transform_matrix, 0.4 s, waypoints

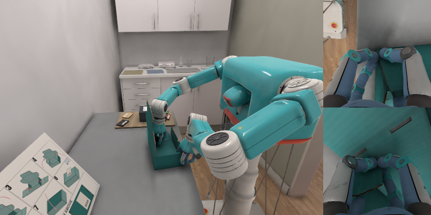R 486 -47 822, 6 1 -100, -33 94 -1, 1, tips 0 -9 120, 10 0 120, 0 5 122, -6 0 122. L 364 110 822, 21 -2 -98, 54 84 10, 9, tips 0 14 120, 6 0 118, 0 -8 119, -10 0 118. Base. Camera 477 745 1374, -2 -92 -40, -100 2 -1
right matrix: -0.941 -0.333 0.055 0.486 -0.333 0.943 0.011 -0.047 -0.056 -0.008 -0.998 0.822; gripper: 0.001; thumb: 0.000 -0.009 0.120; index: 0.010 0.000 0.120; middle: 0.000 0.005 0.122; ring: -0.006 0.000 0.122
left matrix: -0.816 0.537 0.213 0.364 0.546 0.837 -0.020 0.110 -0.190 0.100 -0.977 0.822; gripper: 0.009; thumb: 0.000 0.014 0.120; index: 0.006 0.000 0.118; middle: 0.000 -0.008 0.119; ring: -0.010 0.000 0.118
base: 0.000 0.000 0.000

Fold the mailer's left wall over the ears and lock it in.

right matrix: -0.932 -0.357 0.066 0.479 -0.358 0.934 0.009 -0.051 -0.065 -0.015 -0.998 0.837; gripper: 0.003; thumb: 0.000 -0.011 0.119; index: 0.013 0.000 0.120; middle: 0.000 0.007 0.122; ring: -0.008 0.000 0.122
left matrix: -0.814 0.539 0.216 0.366 0.548 0.836 -0.021 0.109 -0.192 0.101 -0.976 0.823; gripper: 0.000; thumb: 0.000 -0.004 0.108; index: -0.016 0.000 0.100; middle: 0.000 0.014 0.101; ring: 0.010 0.001 0.104
